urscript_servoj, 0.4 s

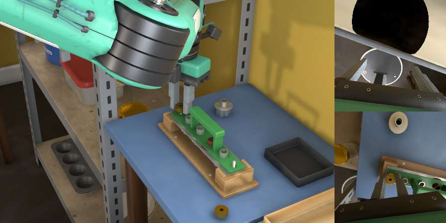R joints 60 48 -84 91 -111 74 -150, 585 -302 63, 0 1 -100, 24 -97 0, 24. L joints 40 7 -64 108 43 -115 78, 421 -51 157, 0 0 -100, 0 -100 0, 110. Torso joints 720. Base. Camera -30 -1025 666, 52 65 -55, 78 -62 0
servoj([1.0455, 0.8445, -1.4579, 1.5865, -1.9288, 1.2912, -2.6096]) # right
rq_move(200) # right
servoj([0.7049, 0.1212, -1.1173, 1.8916, 0.7586, -2.0151, 1.3684]) # left
rq_move(0) # left
set_torso([0.720])
set_base([0.000, 0.000, 0.0000])

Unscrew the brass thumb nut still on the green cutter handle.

servoj([1.0419, 0.8474, -1.4571, 1.5922, -1.9381, 1.2898, -2.5881]) # right
rq_move(165) # right
set_base([0.000, 0.000, 0.0001])
